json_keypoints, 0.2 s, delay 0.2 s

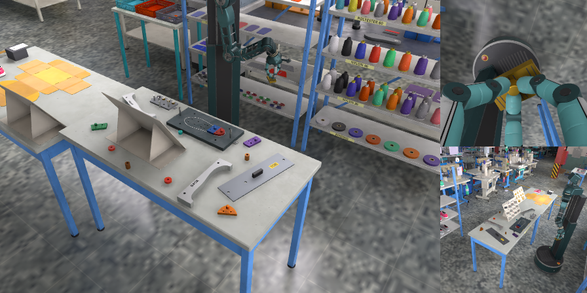R 195 291 92, 0 0 -100, 57 -82 0, 9, tips 0 -13 151, 11 7 152, -10 6 152. Base. Camera 2288 -161 1204, -78 4 -62, 6 100 -1
{"arm": {"points": [195.8, 291.4, 212.0, 187.3, 303.2, 92.0, 203.6, 279.6, 92.0], "thumb": [0.0, -13.2, 151.1], "index": [11.3, 6.5, 151.8], "middle": [-10.0, 5.8, 152.2]}, "base": [0.0, 0.0, 0.000]}

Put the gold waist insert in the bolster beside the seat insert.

{"arm": {"points": [195.8, 291.5, 212.3, 189.8, 299.7, 92.3, 201.2, 283.2, 92.3], "thumb": [0.0, 0.1, 143.3], "index": [-6.8, -6.5, 139.7], "middle": [7.9, -6.2, 140.2]}, "base": [0.5, -0.1, -0.217]}
